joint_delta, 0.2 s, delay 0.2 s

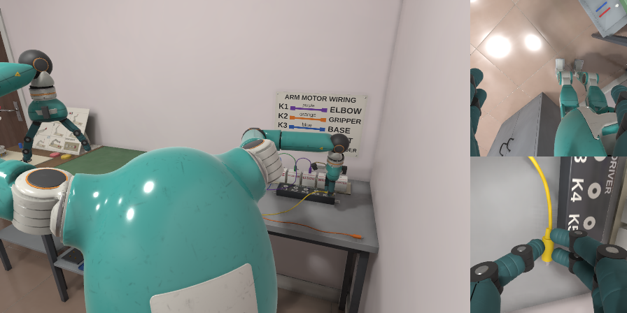R joints 89 38 113 109 -66 -92 -89, 222 -666 903, 23 -17 -96, 73 -63 28, 5, tips 0 -12 145, 12 10 146, -12 10 146. L joints 115 82 -61 112 -58 109 -27, 366 244 1180, 0 0 -100, 0 -100 0, 126, tips 0 75 145, 12 -74 147, -12 -74 147. Torso joints 462. Base. Camera -541 104 1453, 85 -39 -36, -42 -91 -1

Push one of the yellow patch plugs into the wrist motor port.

R496441527490576567532495t500516493i500487494m500487495 B500500500
